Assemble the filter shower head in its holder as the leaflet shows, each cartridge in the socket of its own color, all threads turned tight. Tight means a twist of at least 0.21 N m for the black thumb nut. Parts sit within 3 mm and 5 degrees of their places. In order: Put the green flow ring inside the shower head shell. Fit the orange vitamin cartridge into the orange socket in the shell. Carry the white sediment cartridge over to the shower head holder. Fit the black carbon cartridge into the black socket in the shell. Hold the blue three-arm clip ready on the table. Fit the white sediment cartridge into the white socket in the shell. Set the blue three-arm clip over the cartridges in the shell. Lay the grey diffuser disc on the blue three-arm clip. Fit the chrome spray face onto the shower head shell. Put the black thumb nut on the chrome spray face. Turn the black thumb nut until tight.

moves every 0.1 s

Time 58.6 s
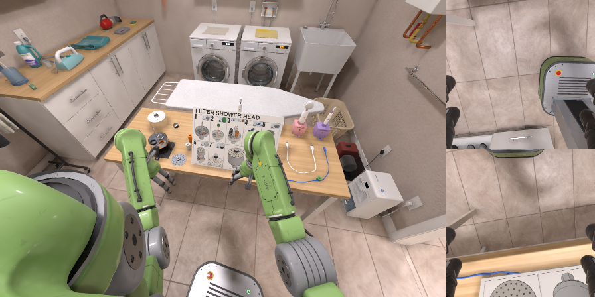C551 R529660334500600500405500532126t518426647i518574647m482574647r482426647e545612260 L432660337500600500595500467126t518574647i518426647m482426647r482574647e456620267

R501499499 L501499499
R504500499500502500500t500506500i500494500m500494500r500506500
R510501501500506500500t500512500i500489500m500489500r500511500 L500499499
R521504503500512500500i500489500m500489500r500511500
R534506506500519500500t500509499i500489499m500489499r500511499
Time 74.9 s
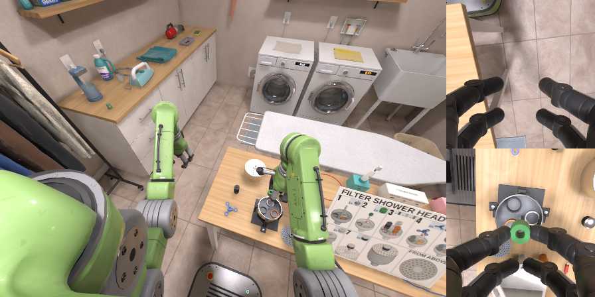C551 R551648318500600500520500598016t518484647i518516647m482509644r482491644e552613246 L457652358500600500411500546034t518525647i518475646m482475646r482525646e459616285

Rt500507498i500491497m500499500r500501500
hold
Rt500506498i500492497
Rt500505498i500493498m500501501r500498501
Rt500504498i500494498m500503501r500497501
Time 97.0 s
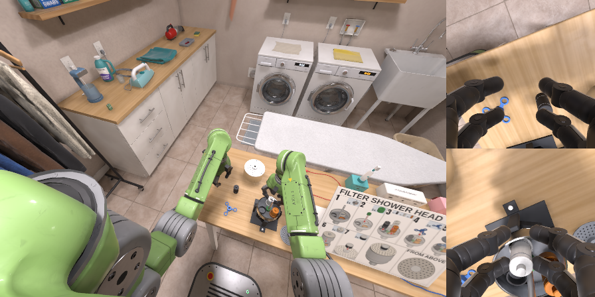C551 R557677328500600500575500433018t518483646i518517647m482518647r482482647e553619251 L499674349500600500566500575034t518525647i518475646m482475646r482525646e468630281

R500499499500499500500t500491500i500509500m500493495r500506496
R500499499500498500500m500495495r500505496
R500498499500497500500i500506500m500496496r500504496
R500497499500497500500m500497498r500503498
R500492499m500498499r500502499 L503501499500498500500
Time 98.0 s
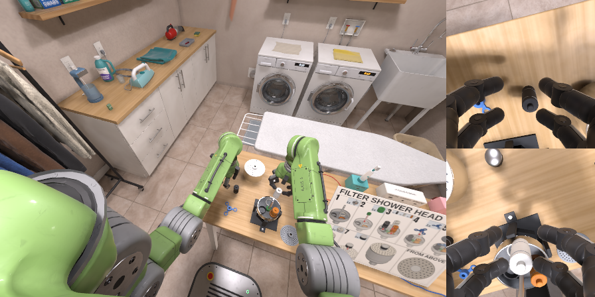C550 R563665333500600500579500439035t518474647i518525647m482520645r482479645e555612257 L508678350500600500556500583034t518525647i518475646m482475646r482525646e472630283

R545497532500493500500m500504501r500496502 L520510500500492499500
R546500531500493500500m500504501r500496501 L513506499500495499500
R548501525501494500500r500497501
R550502519501494499500 L501500498
R552504512501493499500
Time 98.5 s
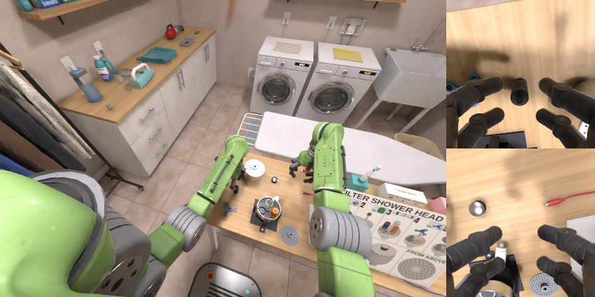C551 R591666348500600499587500450035t518474647i518525647m482525646r482475646e566606274 L514682349500600500549500587034t518525647i518475646m482475646r482525646e474630283

R554505507501493499500
R556507501501493499500
R555508497502493500500
R551509496501494500500e527499508 Le501499502
R545509495501495499500
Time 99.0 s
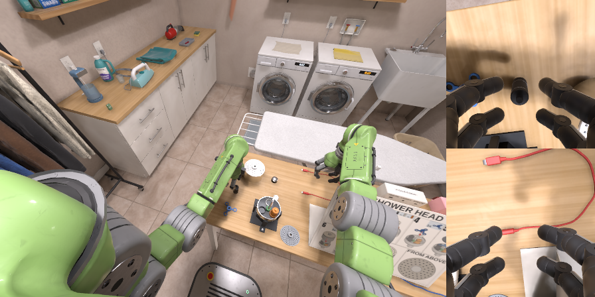C551 R619669348499600499592501461035t518474646i518525647m482525646r482475646e581601281 L514681349500600500549500587034t518525647i518475646m482475646r482525646e474629284

R529511496
R512512498501498499500
R502508499
hold
hold
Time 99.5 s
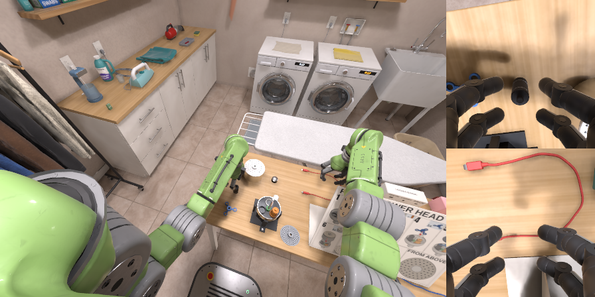C551 R625673348500600500593500463035t518474646i518525647m482525646r482475646e585602282 L514681349500600500549500587034t518525647i518475646m482475646r482525646e474629283

hold
L500506499
L500513499
L500520499
L499524499
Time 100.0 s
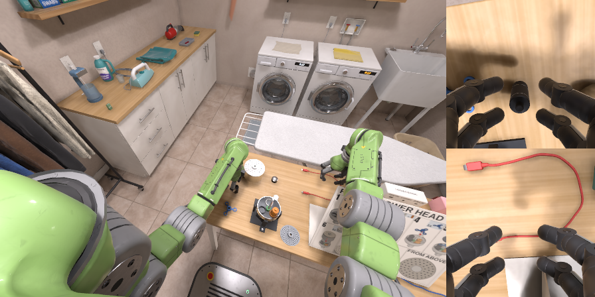C551 R625673348500600500593500463035t518474646i518525647m482525646r482475646e585602282 L514688349500600500549500587035t518525647i518475646m482475646r482525646e474631283

L499520499
L499513499
R499499498 L499506499
hold
hold
hold
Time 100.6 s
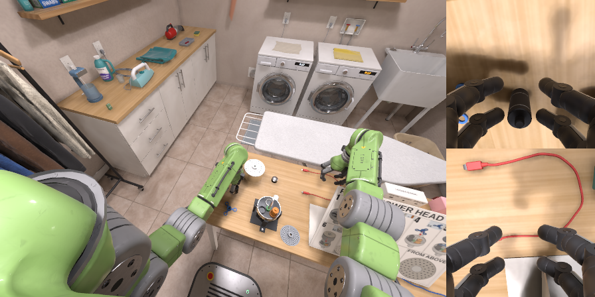C551 R625673348500600500593500463035t518474646i518525647m482525646r482475646e585602282 L514693349500600500549500587035t518525647i518475646m482475646r482525646e473633283

Lt500495500i500504500m500504500r500496500
hold
Lt500495500i500504500m500504500r500496500
Lt500495500i500504500m500504500r500496500
Li500504500m500504500r500496500
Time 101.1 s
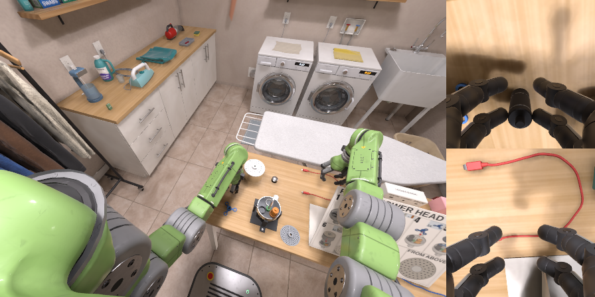C551 R625673348500600500593500463035t518474646i518525647m482525646r482475646e585602282 L514693349500600500549500587023t518519647i518480646m482480646r482520646e473633283

Lt500499500i500501500m500501500r500499500
Lt500497498i500505498m500506498r500494498
Lt500492497i500511496m500513496r500487496
L499496499t500488495i500518493m500519492r500481492
L500490499
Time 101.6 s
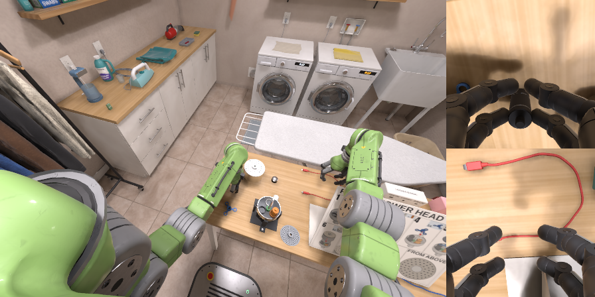C551 R625673348500600500593500463035t518474646i518525647m482525646r482475646e585602282 L514692349500600500549500587000t518509643i518493642m482482646r482518646e473633283

L503480494500498500500t500495498i500508497m500517493r500483493
L510471486500496500500t500509504i500488505m500501501r500499501
L515464479500493500500m500502501
L520460474500492500500i500489505m500502501r500498501
L523461471499491500500e508485495
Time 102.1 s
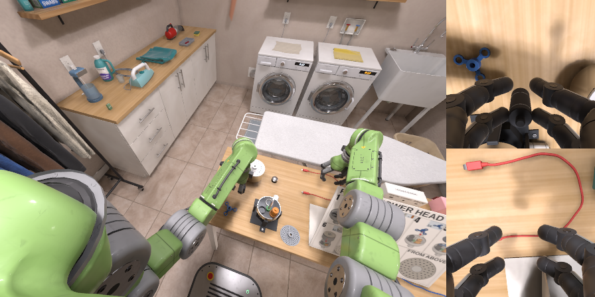C551 R625673348500600500593500463035t518474646i518525647m482525646r482475646e585602282 L521675340500600501539499592017t518516646i518484646m482481647r482520647e474628280

Re501498502 L525464468499491500500m500504500r500496500e509485495
L528472465499491500500r500495499
L531483462499490500500m500505499
L529492463499491500500r500494498
L525497468499493500500m500506498
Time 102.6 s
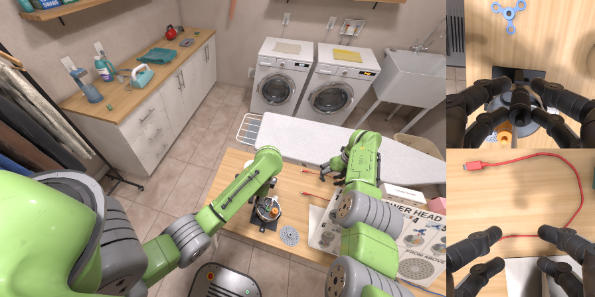C551 R625675348500600500593500463035t518474646i518525647m482525646r482475646e585603282 L536666322500600501524499597018t518517646i518483647m482481648r482519648e478623274

L517501477499496500500r500494498
L507505488499498500500m500507497r500494498
L501505497r500493498
Lm500507497
Lm500507497
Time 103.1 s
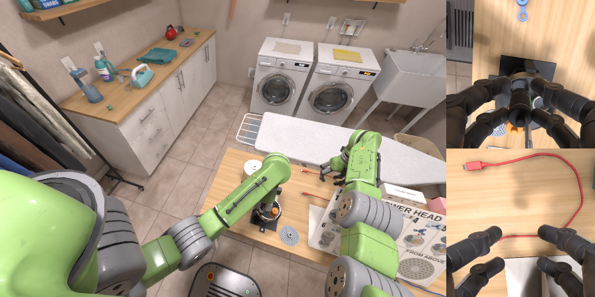C551 R625675348500600500593500463035t518474646i518525647m482525646r482475646e585603282 L540668318499600500521500598018t518517646i518483647m482481647r482519648e479623273

Lr500492497
Lm500508497
Lr500491497
Lm500509497
L499501499r500491497
L499506499
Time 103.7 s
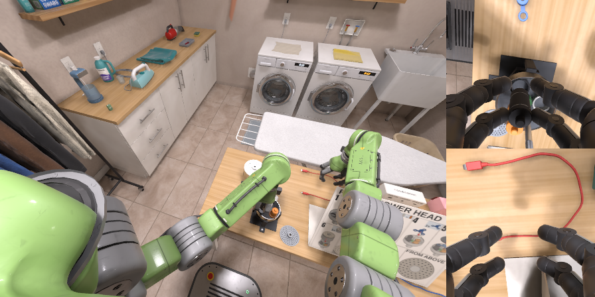C551 R625675348500600500593500463035t518474646i518525647m482525646r482475646e585603282 L540668318500600500521500598018t518517646i518483647m482481647r482519647e479623273

L499511499m500510497
L499513499r500490496
L499514499
L499511499m500511497
L499509499r500490496
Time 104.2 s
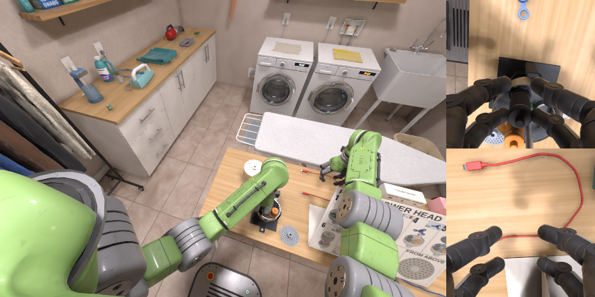C551 R625675348500600500593500463035t518474646i518525647m482525646r482475646e585603282 L540675318499600500521500598018t518517646i518483647m482481647r482518647e478626273

L499508499
L499507500r500489496
L499504500m500512496
hold
Lm500513496
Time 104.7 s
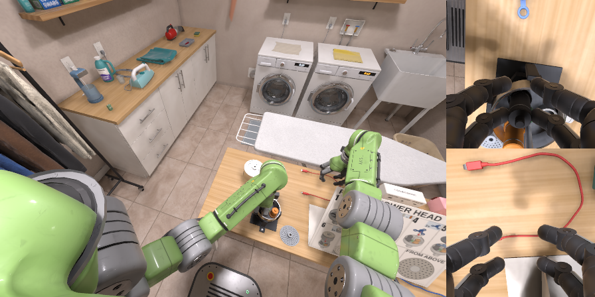C551 R625675348500600500593500463035t518474646i518525647m482525646r482475646e585603282 L540678318500600500521500598018t518517646i518483647m482481647r482518646e478628273

Lr500488497
Lt500504500i500497500m500510496r500492497
L499500499500499500500t500509500i500491500m500504497r500498498
L499499499500497500500i500492500m500502497r500499497
L499498499500497500500m500501498r500500498
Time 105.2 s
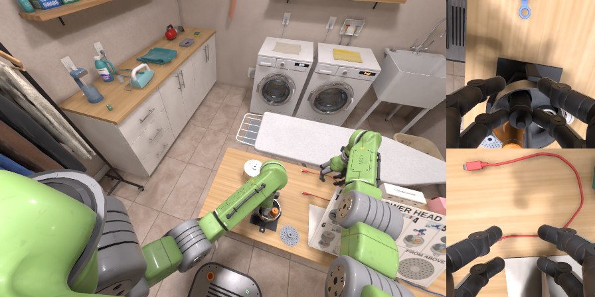C551 R625675348500600500593500463035t518474646i518525647m482525646r482475646e585603282 L540678318500600500518500598033t518525646i518476647m482481645r482520645e478627273

L499497499501497500500m500500499r500500499
L499493499m500499499r500501499
L498486499500499499500m500498500r500502500
L495475500500497500500m500497500r500502500
L491468501500492500500m500496501r500504501
